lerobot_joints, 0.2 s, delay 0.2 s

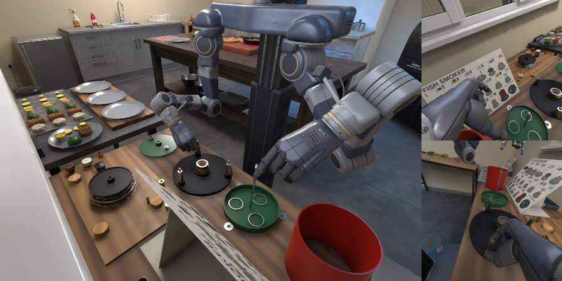R joints 65 2 -68 107 50 -105 -44, 291 -51 44, -39 18 -90, 34 94 4, 4, tips 15 35 124, 16 63 125, 7 45 62, -10 43 56, -22 42 51. L joints 76 51 -34 104 81 -111 0, 382 351 263, -9 -37 -93, -97 24 0, 65, tips 15 7 124, 15 -101 125, 6 -44 74, -10 -40 66, -21 -39 59. Torso joints 589. Base. Camera 741 526 582, -56 -61 -56, -74 67 0
{"right_j1.pos": 64.9, "right_j2.pos": 2.0, "right_j3.pos": -68.3, "right_j4.pos": 107.1, "right_j5.pos": 50.0, "right_j6.pos": -105.3, "right_j7.pos": -43.7, "right_grip.pos": 4, "right_thumb_x.pos": 14.8, "right_thumb_y.pos": 35.2, "right_thumb_z.pos": 124.1, "right_index_x.pos": 15.5, "right_index_y.pos": 62.7, "right_index_z.pos": 125.3, "right_middle_x.pos": 6.9, "right_middle_y.pos": 44.8, "right_middle_z.pos": 62.3, "right_ring_x.pos": -10.4, "right_ring_y.pos": 43.2, "right_ring_z.pos": 55.7, "right_little_x.pos": -22.1, "right_little_y.pos": 42.0, "right_little_z.pos": 51.1, "left_j1.pos": 76.4, "left_j2.pos": 50.7, "left_j3.pos": -33.5, "left_j4.pos": 104.5, "left_j5.pos": 80.9, "left_j6.pos": -111.0, "left_j7.pos": -0.1, "left_grip.pos": 67, "left_thumb_x.pos": 15.1, "left_thumb_y.pos": 7.4, "left_thumb_z.pos": 124.2, "left_index_x.pos": 15.4, "left_index_y.pos": -100.7, "left_index_z.pos": 125.1, "left_middle_x.pos": 6.2, "left_middle_y.pos": -43.8, "left_middle_z.pos": 73.9, "left_ring_x.pos": -10.0, "left_ring_y.pos": -40.3, "left_ring_z.pos": 65.7, "left_little_x.pos": -21.2, "left_little_y.pos": -39.3, "left_little_z.pos": 59.2, "t1.pos": 589.3, "forward.pos": 0.0, "left.pos": 0.0, "turn_left.pos": 0.0}

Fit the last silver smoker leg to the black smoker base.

{"right_j1.pos": 60.7, "right_j2.pos": 9.1, "right_j3.pos": -68.2, "right_j4.pos": 110.8, "right_j5.pos": 57.1, "right_j6.pos": -104.5, "right_j7.pos": -34.5, "right_grip.pos": 8, "right_thumb_x.pos": 14.6, "right_thumb_y.pos": 30.7, "right_thumb_z.pos": 124.2, "right_index_x.pos": 15.4, "right_index_y.pos": 66.4, "right_index_z.pos": 125.2, "right_middle_x.pos": 6.9, "right_middle_y.pos": 44.8, "right_middle_z.pos": 62.2, "right_ring_x.pos": -10.2, "right_ring_y.pos": 42.7, "right_ring_z.pos": 55.7, "right_little_x.pos": -21.4, "right_little_y.pos": 41.2, "right_little_z.pos": 51.1, "left_j1.pos": 76.8, "left_j2.pos": 53.3, "left_j3.pos": -45.3, "left_j4.pos": 93.6, "left_j5.pos": 86.0, "left_j6.pos": -105.0, "left_j7.pos": -16.2, "left_grip.pos": 57, "left_thumb_x.pos": 15.3, "left_thumb_y.pos": -0.1, "left_thumb_z.pos": 125.5, "left_index_x.pos": 15.4, "left_index_y.pos": -93.2, "left_index_z.pos": 126.4, "left_middle_x.pos": 6.2, "left_middle_y.pos": -43.7, "left_middle_z.pos": 73.7, "left_ring_x.pos": -10.1, "left_ring_y.pos": -40.5, "left_ring_z.pos": 66.3, "left_little_x.pos": -21.0, "left_little_y.pos": -39.6, "left_little_z.pos": 59.9, "t1.pos": 590.3, "forward.pos": -0.2, "left.pos": 0.0, "turn_left.pos": 0.0}
